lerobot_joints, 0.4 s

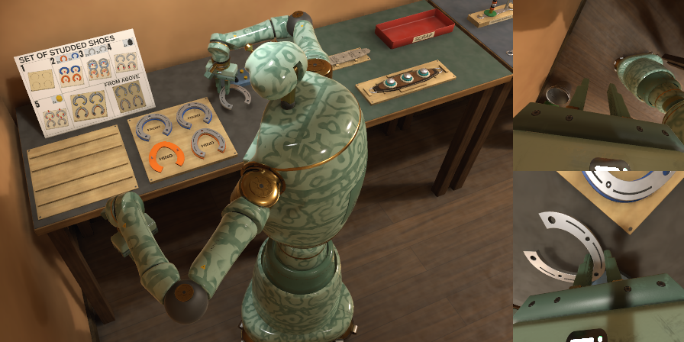R joints 93 68 -97 101 -123 94 -89, 465 -384 43, 0 0 -100, 100 10 0, 22. L joints 118 90 -109 128 127 -111 52, 342 400 126, 0 0 -100, -38 -93 0, 35. Torso joints 313. Base. Camera -225 915 1303, 25 -59 -77, -92 -38 -1
{"right_j1.pos": 93.1, "right_j2.pos": 67.5, "right_j3.pos": -97.4, "right_j4.pos": 101.4, "right_j5.pos": -122.7, "right_j6.pos": 94.0, "right_j7.pos": -89.2, "right_grip.pos": 20, "left_j1.pos": 118.5, "left_j2.pos": 90.5, "left_j3.pos": -108.8, "left_j4.pos": 128.1, "left_j5.pos": 127.3, "left_j6.pos": -111.4, "left_j7.pos": 51.6, "left_grip.pos": 32, "t1.pos": 312.9, "forward.pos": 0.0, "left.pos": 0.0, "turn_left.pos": 0.0}

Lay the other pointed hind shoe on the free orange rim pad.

{"right_j1.pos": 94.1, "right_j2.pos": 54.1, "right_j3.pos": -95.5, "right_j4.pos": 100.1, "right_j5.pos": -124.1, "right_j6.pos": 98.4, "right_j7.pos": -79.7, "right_grip.pos": 0, "left_j1.pos": 118.5, "left_j2.pos": 90.5, "left_j3.pos": -108.9, "left_j4.pos": 128.2, "left_j5.pos": 127.3, "left_j6.pos": -111.3, "left_j7.pos": 51.6, "left_grip.pos": 32, "t1.pos": 312.9, "forward.pos": 0.0, "left.pos": -0.1, "turn_left.pos": 0.0}
